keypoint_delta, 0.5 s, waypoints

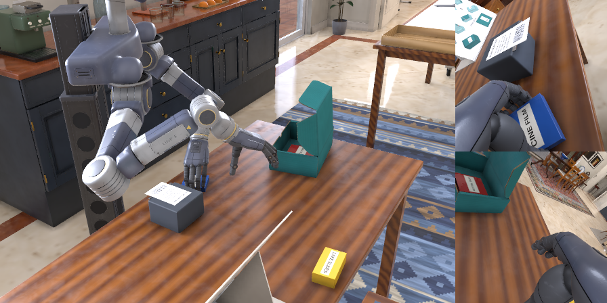R 52 674 1156, 10 99 3, 95 -10 29, 96, tips 15 -12 123, 21 106 124, 4 106 125, -12 107 122, -28 104 102. L -134 821 1319, 0 100 0, 15 0 99, 74, tips 15 -4 125, 21 -93 126, 4 -93 125, -12 -93 121, -27 -88 110. Base. Camera 1596, -1 48 88, 100 3 0

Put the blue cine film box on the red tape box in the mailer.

R500500500t500500500i500501500m500499500r500499500l500500500 L499415499499500487503501516t499486500i500507500m500503501r500502500l499497499 B500500500
